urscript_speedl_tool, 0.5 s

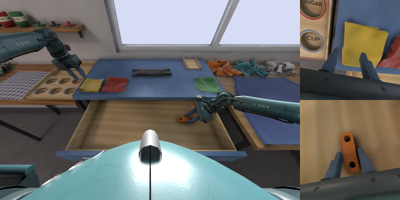R 220 504 299, -57 82 1, 1 -1 100, 36. L -401 346 477, 12 99 6, 99 -12 -3, 46. Base. Head 0 49. Camera 1212, 0 75 66, 100 0 0

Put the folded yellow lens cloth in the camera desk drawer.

speedl(in_tool([0.063, 0.001, -0.102, 0.00, -0.15, 0.05]), a=5) # right
rq_move(138) # right
speedl(in_tool([0.001, 0.002, 0.026, 0.00, 0.00, 0.00]), a=5) # left
rq_move(148) # left
set_base([0.000, 0.000, 0.000])
set_head([0.00, 0.00])
